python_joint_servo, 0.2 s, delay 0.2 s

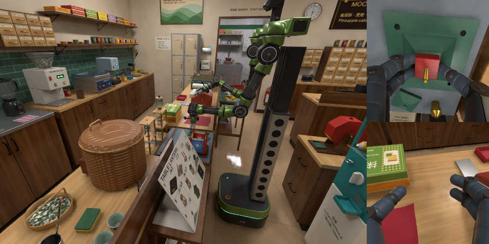R joints 24 -8 118 48 -72 52, 572 -337 1139, 82 -24 -53, -20 -97 14, 65, tips 0 -42 145, 12 41 146, -12 41 146. L joints -4 9 81 39 -87 93, 522 119 933, 0 2 -100, -1 -100 -2, 28, tips 0 21 145, 12 -24 146, -12 -24 146. Torso joints 818. Base. Camera 333 1383 1611, 19 -89 -42, -98 -22 1
right.servo_j([0.421, -0.136, 2.061, 0.838, -1.261, 0.909])
right.gripper.move(0.065)
right.move_thumb(0.000, -0.042, 0.145)
right.move_index(0.012, 0.041, 0.146)
right.move_middle(-0.012, 0.041, 0.146)
left.servo_j([-0.078, 0.165, 1.406, 0.681, -1.523, 1.625])
left.gripper.move(0.028)
left.move_thumb(0.000, 0.021, 0.145)
left.move_index(0.012, -0.024, 0.146)
left.move_middle(-0.012, -0.024, 0.146)
torso.move(0.818)
base.move(0.000, 0.000, 0.000)

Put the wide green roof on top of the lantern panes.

right.servo_j([0.421, -0.137, 2.062, 0.839, -1.261, 0.909])
right.gripper.move(0.066)
left.servo_j([-0.035, 0.121, 1.713, 0.669, -1.666, 1.871])
left.gripper.move(0.013)
left.move_thumb(0.000, -0.002, 0.135)
left.move_index(0.012, -0.005, 0.140)
left.move_middle(-0.012, -0.003, 0.139)
